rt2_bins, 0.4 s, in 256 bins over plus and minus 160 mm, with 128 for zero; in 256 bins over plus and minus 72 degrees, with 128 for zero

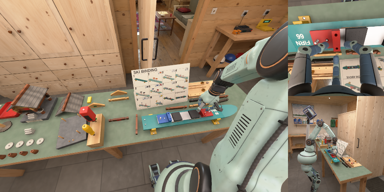R 338 -238 103, -5 0 -100, 55 83 -2, 46, tips 0 -30 146, 28 16 147, -27 16 147. Base. Head -9 52. Camera 47 199 678, 61 -9 -78, -15 -99 0

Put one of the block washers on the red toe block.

0 149 137 142 128 126 128 195 128 132 129 123 125 127 132 125 128 128 128 128 128 128
